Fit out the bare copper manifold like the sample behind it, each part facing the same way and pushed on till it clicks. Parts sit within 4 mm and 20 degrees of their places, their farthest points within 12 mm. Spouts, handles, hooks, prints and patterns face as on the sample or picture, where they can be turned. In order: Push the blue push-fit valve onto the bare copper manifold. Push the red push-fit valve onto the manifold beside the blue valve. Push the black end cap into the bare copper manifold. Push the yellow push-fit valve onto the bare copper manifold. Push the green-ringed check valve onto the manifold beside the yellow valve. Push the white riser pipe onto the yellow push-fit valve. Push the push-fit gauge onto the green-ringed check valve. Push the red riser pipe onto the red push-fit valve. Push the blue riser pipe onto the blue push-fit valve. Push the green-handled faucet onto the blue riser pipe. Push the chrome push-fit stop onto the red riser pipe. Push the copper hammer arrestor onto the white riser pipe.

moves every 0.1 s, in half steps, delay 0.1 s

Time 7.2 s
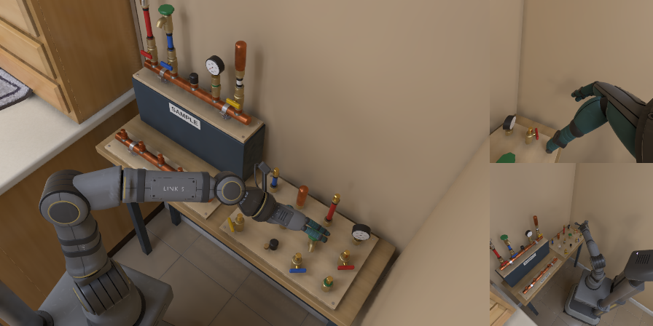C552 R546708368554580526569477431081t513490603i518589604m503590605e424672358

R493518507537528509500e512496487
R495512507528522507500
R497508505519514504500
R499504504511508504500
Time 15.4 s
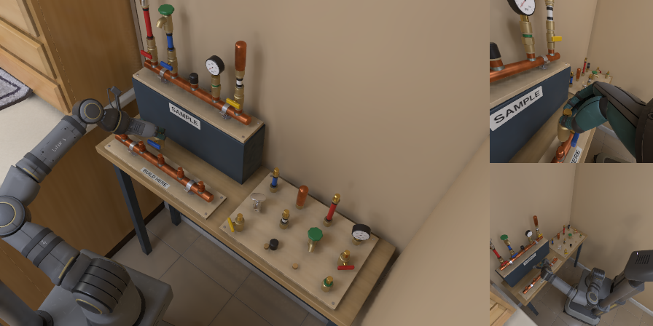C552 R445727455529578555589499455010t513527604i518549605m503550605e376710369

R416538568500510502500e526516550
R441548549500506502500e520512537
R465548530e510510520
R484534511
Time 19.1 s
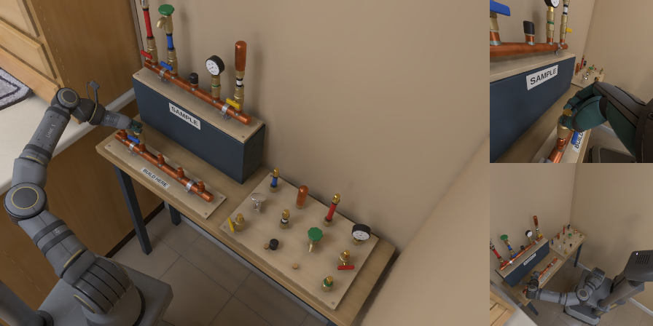C552 R427738468537580547586491449010t512527604i518549605m504550605e382715380

hold
hold
R502500500501504504500
R504502501500512512500
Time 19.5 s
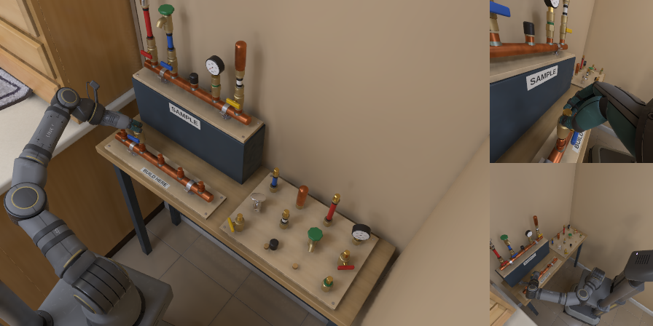C552 R427738468537580547585491449010t513527604i518549605m504550605e382715380

R504504501499514515500
R504508501498510511500
R502512500
R502514500
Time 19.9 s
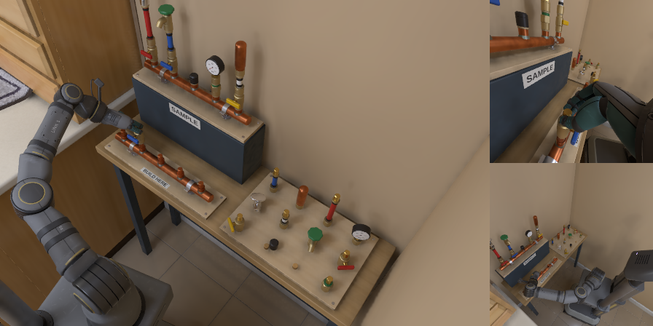C552 R427739468534583544582496443010t513527604i518549605m504550605e385714383

R502512500
R502512500
R502512500
R502514500
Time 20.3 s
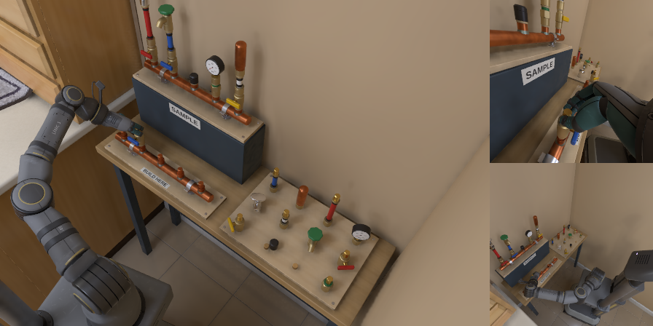C552 R427742468534583544582496443010t513527604i518549605m504550605e385715383

R502512500
R502512500
R502510500
R502508500
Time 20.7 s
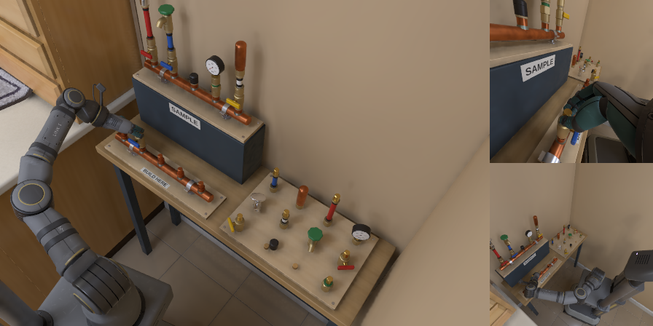C552 R427744468534583544582496443010t513527604i518549605m504550605e384716383

R502506500
hold
hold
R502504500500500502500t503517494i499489496m500494497
R502508500t505530485i499481491m500489495
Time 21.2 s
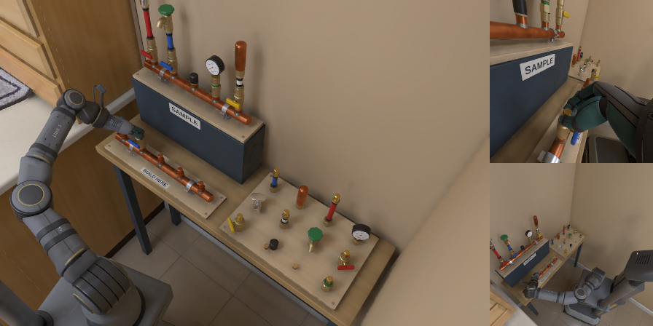C552 R427745468534583544582496443010t513527604i518549605m504549605e384716383

R502512502t507540474i498473485m500485492e502494500
R500516502e502494500
R500522502t506540474i500473485m502485493e502494500
R500524502
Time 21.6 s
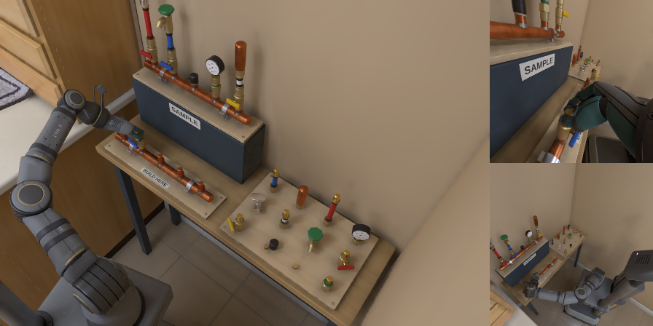C552 R427745468534583544582496443006t514529604i517546604m500548603e384715382

R501526504i498474484m503486494
R501526506
R501528504
R501530504
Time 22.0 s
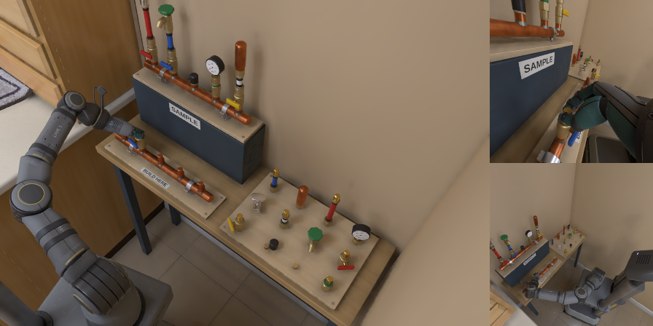C552 R427746468535583545582496443006t517529604i519547604m508549603e384715382

R501532504
R503500504498500500500
R501500504498500502500
hold
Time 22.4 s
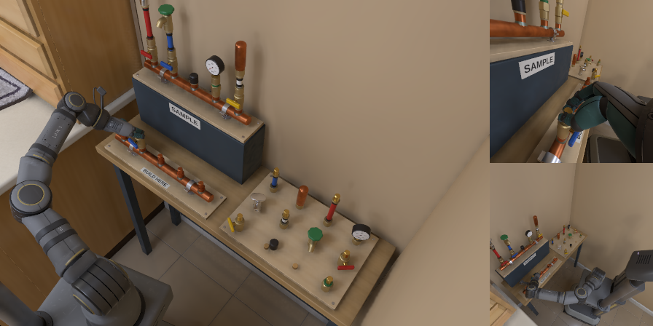C552 R427746468535582545582496443006t518529604i519546604m508549603e384715382

hold
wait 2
R500498500
R500494500
hold
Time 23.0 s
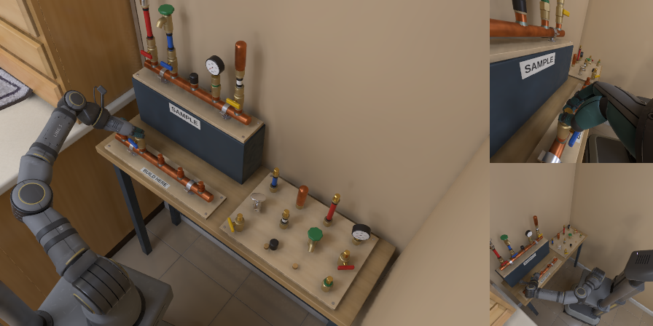C552 R427746468534583544582496443006t517529604i519546604m508549603e384715382

R500494500
hold
hold
R500494498
R500492498
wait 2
R500494498500500500500t502522490i498487494m497491496
R500496498t501500500i500499500m500499500
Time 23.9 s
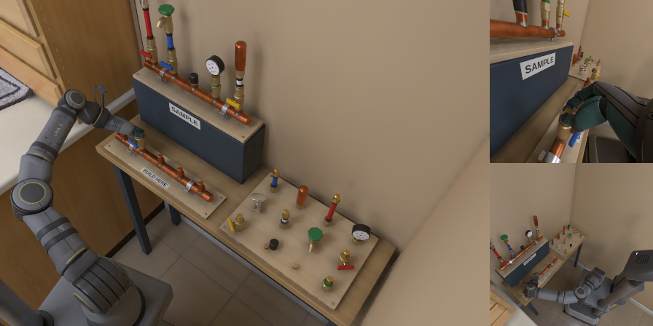C552 R427746468534583544582496443007t515529604i517547604m507550604e384715382

Rt500499500i501501500m501501500
Rt501499500i501501500m502501500
Rt500499499i501501499m501502499
Rt500498499i500502499m500502499
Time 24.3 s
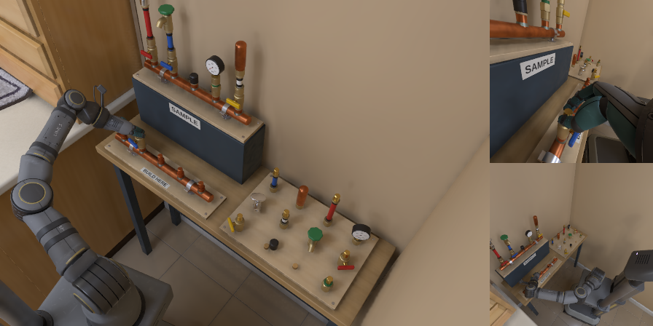C552 R427745468534583544582496443012t516526604i518549605m508552605e384715382

Rt499495500i500506500m499504500
R499496496t498495501i499508501m498503501
R492480483t498494501i499510501m497505501
R487460464i500506500
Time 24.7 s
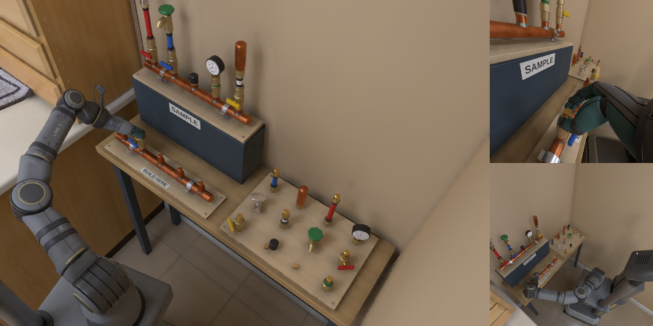C552 R427745468534583544582496443022t515522604i518555605m507556605e384715382

R502442438500496500500t499498500
R529438421502494500500m498501500
R564446411502490500500t499500500
R588460411502490500500
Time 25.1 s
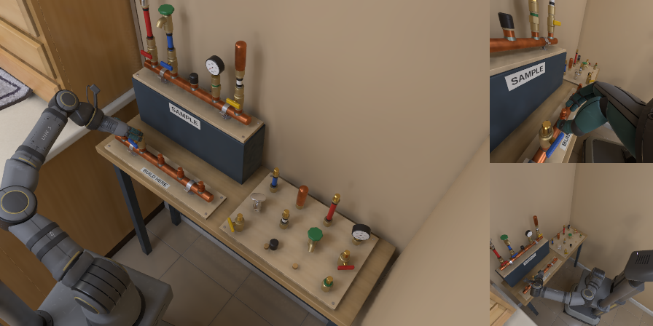C552 R430734455533582546584497446028t513519604i518560605m504559605e378706369

R603476416502488500500
R610484418502488498500
R613490422504486497500
R615492425504486497500e516454448
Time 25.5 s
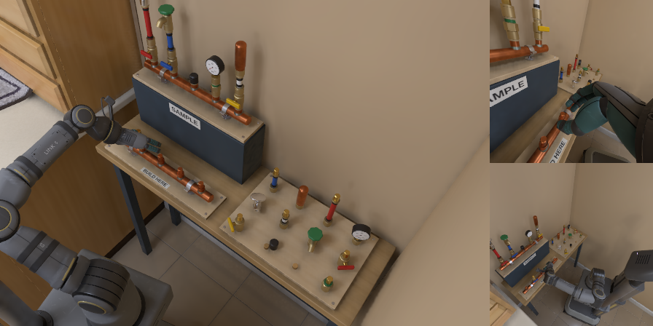C552 R445731443530582550588497452028t513519604i518560605m504559605e377700359

R618494427504486499500e524452456
R618498429502486500500
R620500429502484500500
R618502429504484497500
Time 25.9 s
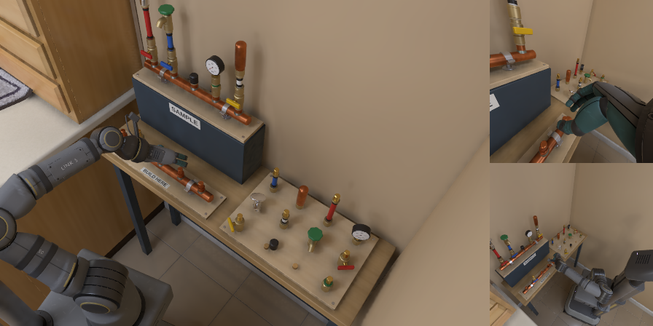C552 R465730430525580554592498460028t513519604i518560605m504559605e381692351

R619504431504484497500
R619506431504484499500
R619506433504484499500
R621508432506484499500
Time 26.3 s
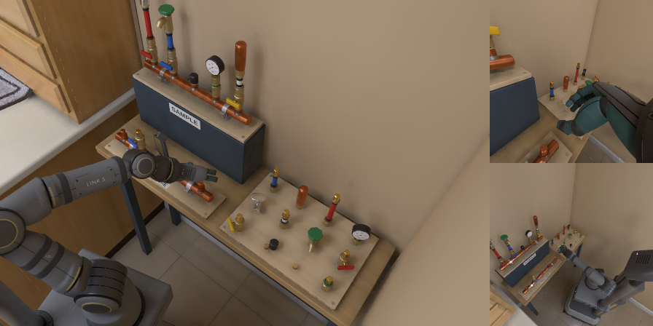C552 R485730418519579558595499470028t513519604i518560605m504559605e390683346

R619510433506484499500
R617512433504484499500
R610514437504486499500
R603514442504488499500
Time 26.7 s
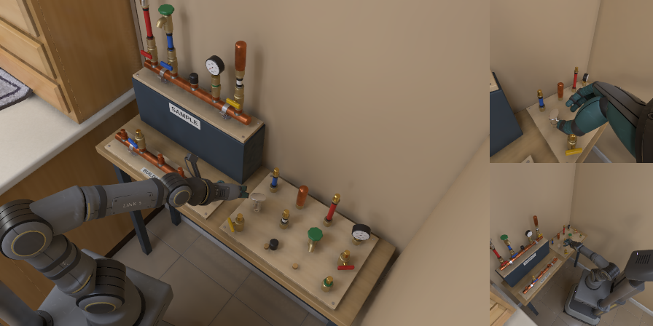C552 R505732406513577562598499481028t513519604i518560605m504559605e408673341

R597512445504488499500e597488466
R592514449502490500500
R588514449500490500500
R590518449500488500500e573500516
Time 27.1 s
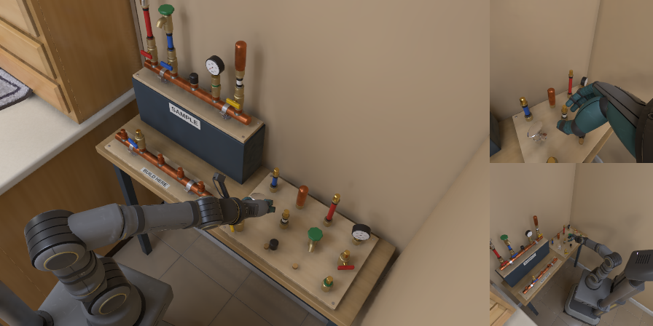C552 R523734396507575565599500489028t513519604i518560605m504559605e429670334

R597520445502488500500
R609516443504486497500
R616512440505486495500
R622512438505486495500
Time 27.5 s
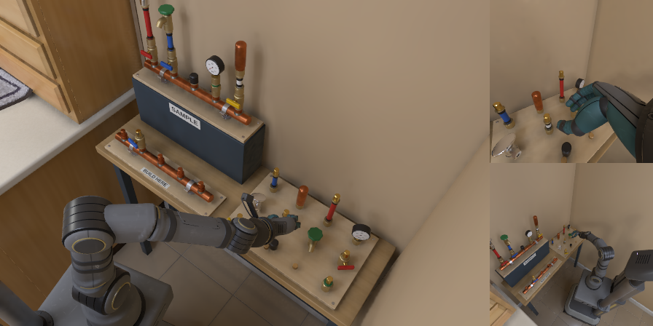C552 R537737388501575566600502496028t513519604i518560605m504559605e439670342

R622520438504486497500
R620528439504486499500
R616532440504486501500
R617536441504488501500
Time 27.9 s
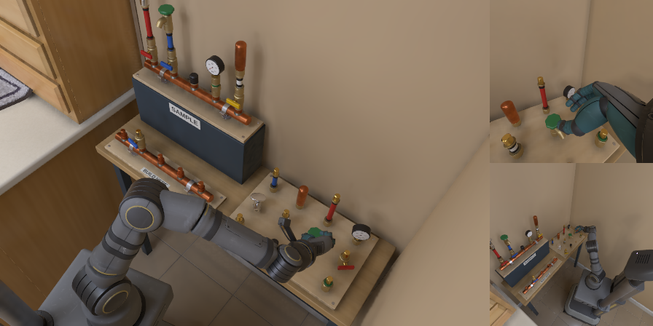C552 R561741375496573568600500506028t513519604i518560605m504559605e466684361

R615540444504488501500
R605542454504490499500
R583544469502494500500
R558538486502498500500
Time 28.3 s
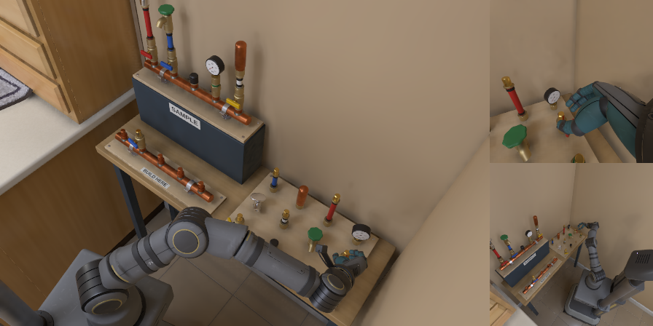C552 R579748367490572569599501513028t513519604i518560605m504559605e485702353

R532524498
hold
hold
R500498500500500500500
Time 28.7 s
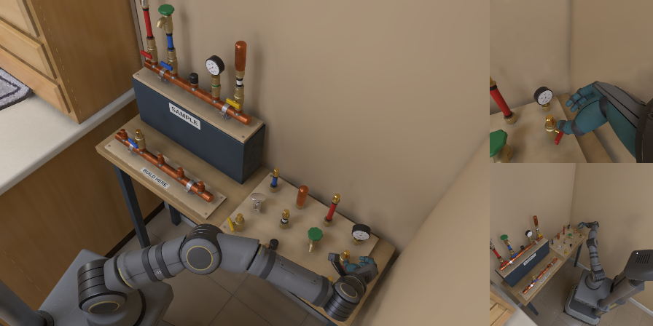C552 R583751366490572569599500513028t513519604i518560605m504559605e488707351

hold
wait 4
R499500504
hold
hold
